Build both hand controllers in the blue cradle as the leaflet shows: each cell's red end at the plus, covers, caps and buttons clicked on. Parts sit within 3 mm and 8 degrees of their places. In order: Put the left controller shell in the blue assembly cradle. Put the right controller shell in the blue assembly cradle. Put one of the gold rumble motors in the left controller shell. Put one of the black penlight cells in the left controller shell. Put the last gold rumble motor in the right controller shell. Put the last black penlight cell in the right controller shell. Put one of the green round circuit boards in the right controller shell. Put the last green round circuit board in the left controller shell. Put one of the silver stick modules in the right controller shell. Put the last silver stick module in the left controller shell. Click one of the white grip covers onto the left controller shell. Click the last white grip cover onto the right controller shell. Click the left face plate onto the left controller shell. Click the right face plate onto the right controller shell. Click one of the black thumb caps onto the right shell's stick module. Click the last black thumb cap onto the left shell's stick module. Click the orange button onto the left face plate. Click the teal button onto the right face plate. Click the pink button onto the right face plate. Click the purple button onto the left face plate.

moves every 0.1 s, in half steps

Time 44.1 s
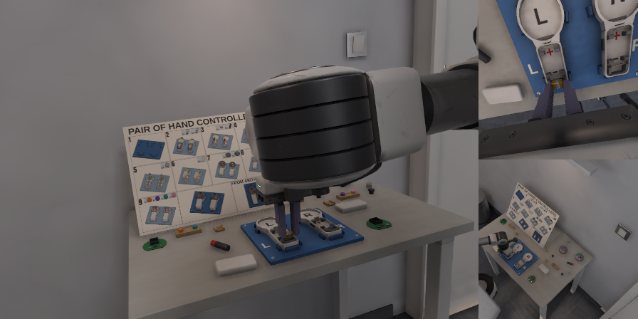C514 R517579403501600500595499530019e511508314

R500518500
R500510500
hold
hold
R500500500500498500510
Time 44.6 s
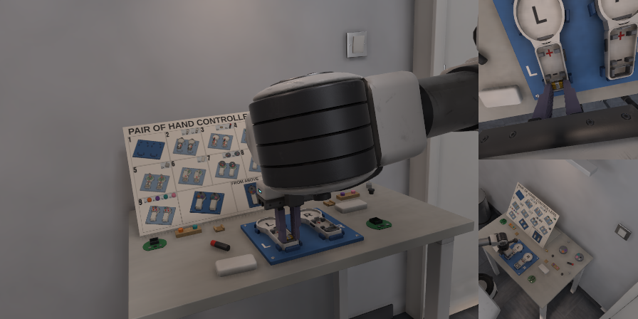C514 R517581403501600500595499530019e511510314

R500500500500498500505
R500500500500500500500
hold
hold
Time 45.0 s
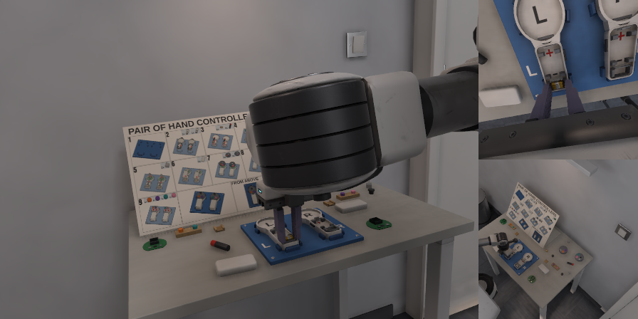C514 R517581403501600500595499531024e511510314

hold
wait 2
R498486501
R494472501500498500500
R474468507500490500500
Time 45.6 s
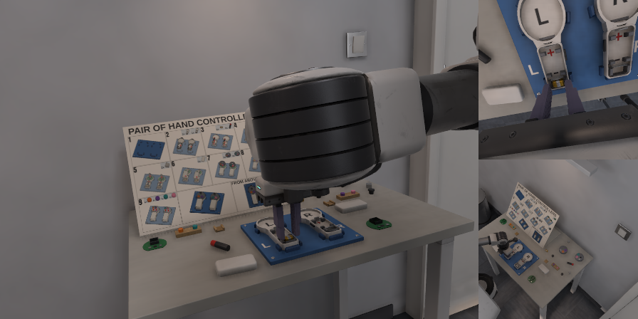C514 R517578404501600500595499531024e511508314

R451476515500480500503
R425486522499468498500
R403494528500458500500
R391500533500452500500e484510543
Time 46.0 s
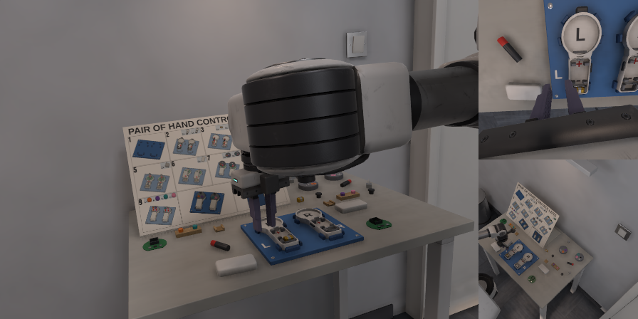C514 R502575408501600500586499550026e509506318

R390506534500452500500e483514545
R403520528500458500500e485514544
R423532523501468502500e489522537
R454536513499480503500e494524525
